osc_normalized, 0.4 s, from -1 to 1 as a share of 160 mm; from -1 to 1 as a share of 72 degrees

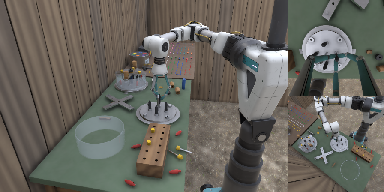R 385 -307 79, 0 1 -100, -70 -71 -1, 9, tips 0 -8 198, 10 7 199, -11 6 199. Base. Camera 489 738 625, -2 -89 -45, -100 3 -2

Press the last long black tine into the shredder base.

[0.002, 0.002, -0.045, 0.000, 0.000, 0.000, 1.00, 0.000, 0.000, 0.000, 0.000, 0.000, 0.000, 0.002, 0.010, 0.000, 0.000, 0.000, 0.000]
